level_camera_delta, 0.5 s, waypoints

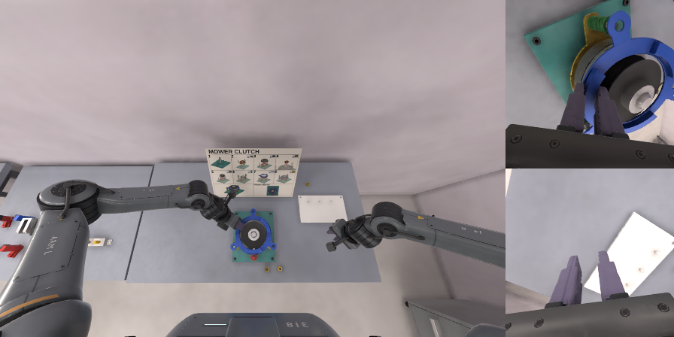R 334 745 21, 0 100 -1, -64 0 77, 25. L -62 785 60, 40 89 -23, 77 -46 -44, 17. Base. Head 0 67. Camera 902, 0 92 39, 100 0 0

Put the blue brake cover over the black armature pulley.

R500500500 L503510499500501501483 B500500500
